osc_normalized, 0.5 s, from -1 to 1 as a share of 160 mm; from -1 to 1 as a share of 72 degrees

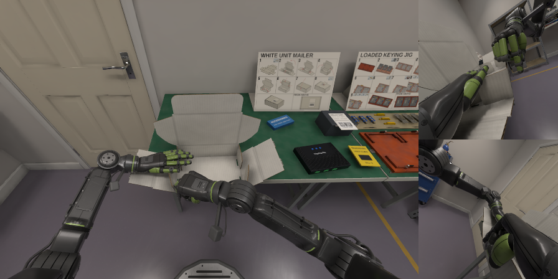R 342 94 56, 18 43 -88, 35 81 47, 0, tips 21 44 80, 18 48 125, 6 44 74, -10 40 66, -22 38 60. L 436 138 19, -3 -54 -84, -30 81 -51, 28, tips 56 -104 74, 26 -141 100, 4 -153 101, -18 -145 97, -41 -123 85. Base. Head 0 47. Camera 99 0 585, 68 0 -73, 0 -100 0

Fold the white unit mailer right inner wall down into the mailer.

[0.108, 0.008, 0.059, 0.000, 0.000, 0.000, 1.00, 0.000, 0.000, 0.000, 0.000, 0.000, 0.000, 0.000, 0.000, 0.000, 0.000, 0.000, 0.000, 0.000, 0.000, 0.000, 0.026, -0.102, -0.028, 0.008, -0.035, 0.054, 0.39, 0.000, 0.000, 0.000, 0.000, 0.000, 0.000, 0.000, 0.000, 0.000, 0.000, 0.000, 0.000, 0.007, 0.001, 0.002, 0.000, 0.000, 0.000, 0.000, 0.000]
